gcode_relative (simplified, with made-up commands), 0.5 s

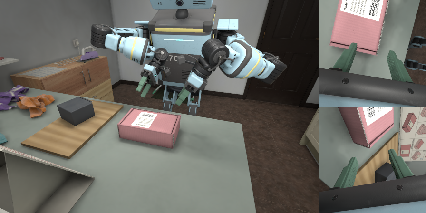R 459 -99 984, 73 -22 -65, 67 4 74, 60. L 528 105 1017, 3 -49 -87, -100 -6 0, 60. Base. Camera 1102 215 1305, -82 -28 -49, -32 95 -1

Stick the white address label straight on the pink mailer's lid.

M2
